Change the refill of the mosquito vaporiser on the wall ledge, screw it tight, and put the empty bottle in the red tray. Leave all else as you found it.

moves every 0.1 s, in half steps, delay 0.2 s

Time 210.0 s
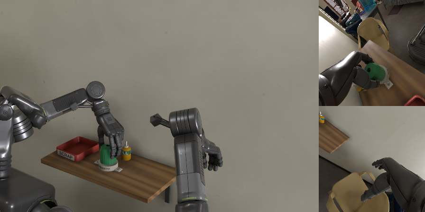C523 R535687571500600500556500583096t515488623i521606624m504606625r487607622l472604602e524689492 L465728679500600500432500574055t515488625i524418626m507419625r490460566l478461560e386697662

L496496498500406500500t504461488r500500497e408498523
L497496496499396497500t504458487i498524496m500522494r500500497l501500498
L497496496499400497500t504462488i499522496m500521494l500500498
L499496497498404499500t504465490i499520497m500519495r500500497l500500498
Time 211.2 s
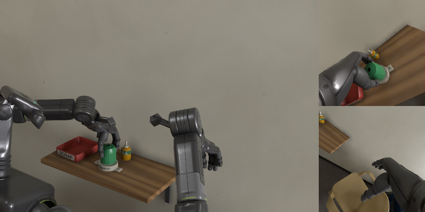C523 R535687571500600500556500583096t515488623i521606624m504606625r487607622l472604602e524689492 L464728679501600499461499408051t514486624i524420625m506421625r490459557l478458551e377686663

L499494497499386502500e604464445
L497494496501386503500e604448429
L497492496502388501500t505469493e605472427
L499490497502402501500e592504434
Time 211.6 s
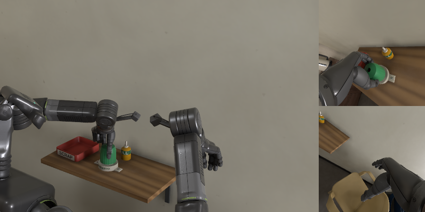C523 R535687571500600500556500583096t515488623i521606624m504606625r487607622l472604602e524689492 L464728679501600499540499408050t514486624i524421625m506421625r490457556l478458551e397678653

L496490498500442500500
L496492498500480500500t505471493i498515498
hold
hold
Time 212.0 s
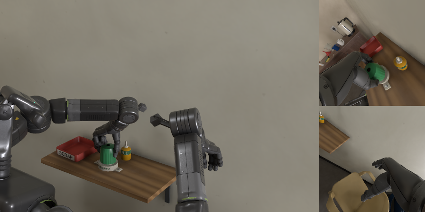C523 R535687571500600500556500583096t515488623i521606624m504606625r487607622l472604602e524689492 L465727679501600500582500442050t515486625i524420625m506421625r490457556l478458551e408679645

Lt503475495i499513498m500512497
L498494499499502502500t501488499i500506500m500506499
L498496499t499500500i501500500m501500500
L496498498500506500500t500501500i500499500m500499500
